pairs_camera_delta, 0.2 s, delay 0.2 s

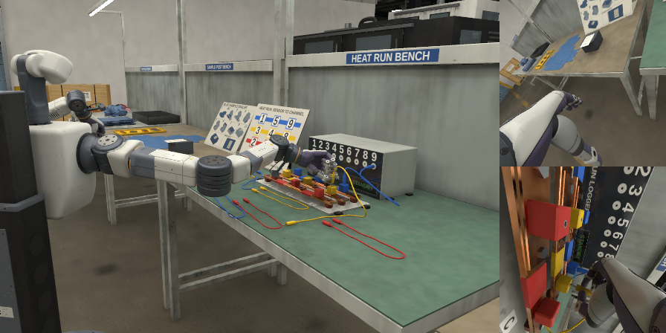R 285 43 1310, 64 60 -48, 70 -20 69, 0, tips 18 35 106, 19 57 108, 6 44 67, -10 42 59, -21 40 54. L -680 -104 1747, 0 97 23, -16 23 -96, 96, tips 15 12 123, 21 -106 124, 4 -106 125, -13 -107 122, -28 -104 102. Base. Camera 1252, 0 -97 -23

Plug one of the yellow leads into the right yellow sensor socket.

R: position x=+0 y=-12 z=-3 rotation rx=+0.0 ry=+0.0 rz=-0.1 grip=-1 thumb thumb_x=+0 thumb_y=+2 thumb_z=-1 index index_x=+0 index_y=-2 index_z=-1 middle middle_x=+0 middle_y=+0 middle_z=+0 ring ring_x=+0 ring_y=+0 ring_z=-1 little little_x=+0 little_y=+0 little_z=+0 | L: position x=+0 y=+0 z=+0 | base forward=+0 left=+0 turn_left=+0.0
